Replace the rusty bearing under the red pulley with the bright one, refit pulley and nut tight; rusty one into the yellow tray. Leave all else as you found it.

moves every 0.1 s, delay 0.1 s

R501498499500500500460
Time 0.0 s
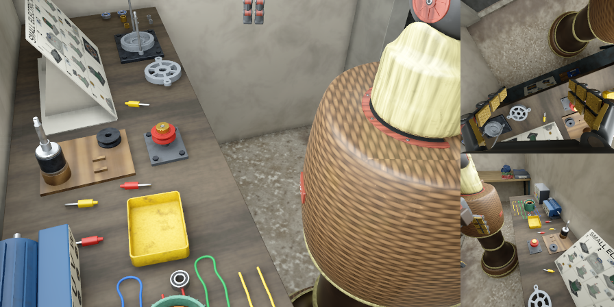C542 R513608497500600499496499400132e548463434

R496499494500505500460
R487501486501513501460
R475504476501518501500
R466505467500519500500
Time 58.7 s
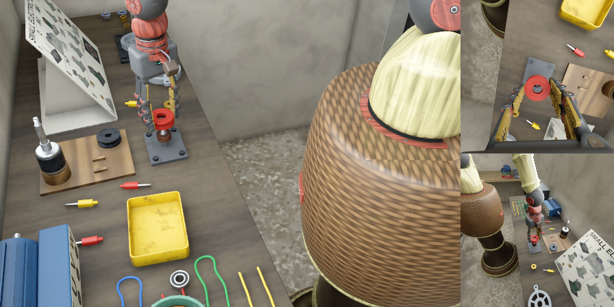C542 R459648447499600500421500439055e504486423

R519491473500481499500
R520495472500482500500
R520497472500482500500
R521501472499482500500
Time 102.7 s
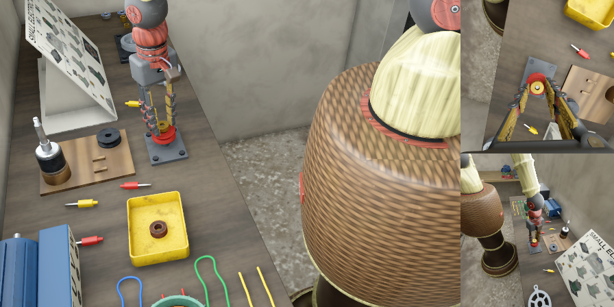C542 R458654448500600500428500431037e503492425

R501498499500447500500
R501498499501447500500
R501498499501447500500
R502499499501447500500
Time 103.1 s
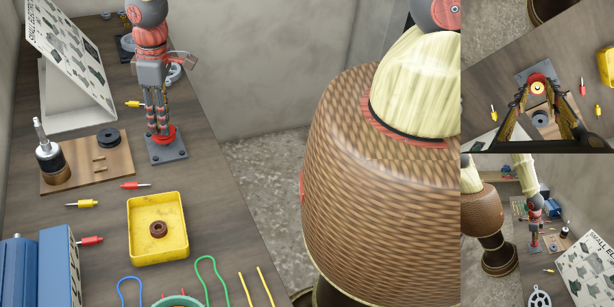C542 R458654448499600500497500400037e503492425

R501499499501447500500
R501498499501446500500
R501498499500446499500
R501498499500447499500
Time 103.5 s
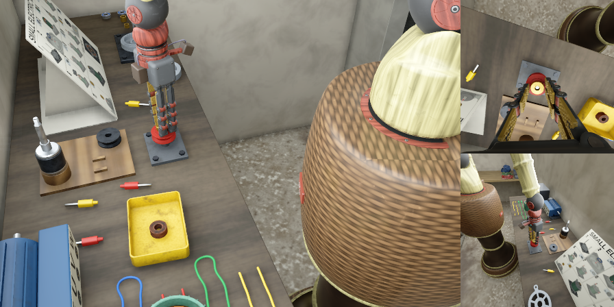C542 R458654448500600500568500427037e503492425

R501498499501447500500
R501498499501447501500
R501498499500450500484
R501498499500466500500
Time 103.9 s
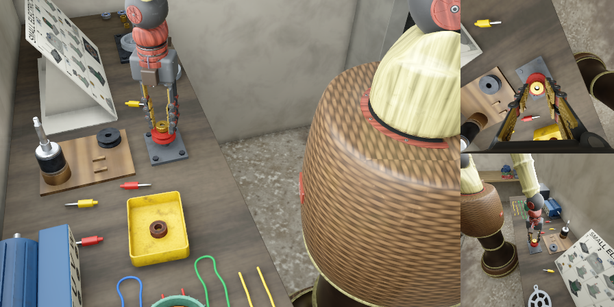C542 R459654448500600500600500495037e503492425

R500499500500484500500
R501499499
R501498499500503500500
R501498499500522500500
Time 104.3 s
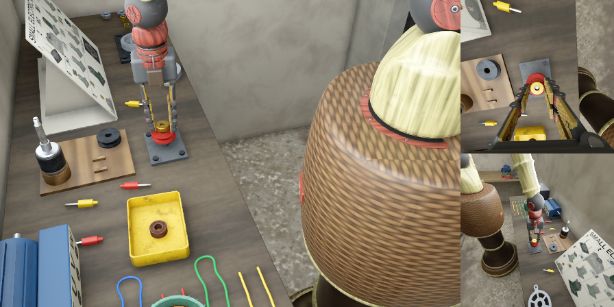C542 R458654448500600499598500517030e503493425

R502498499500542500500
R502498499500552500500
R502498499500554500500
R502498499500554500500
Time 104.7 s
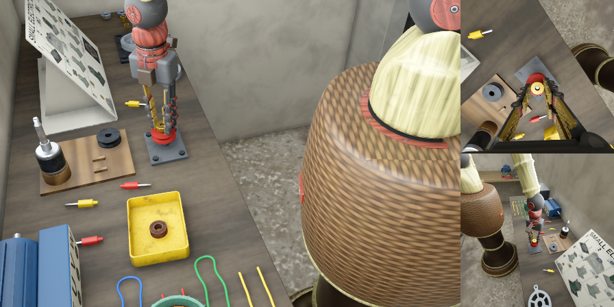C542 R458654448500600500591500459029e503492425

R501498499500554500500
R501498499500554500490
R501498499499554501500
R501498499499554501500
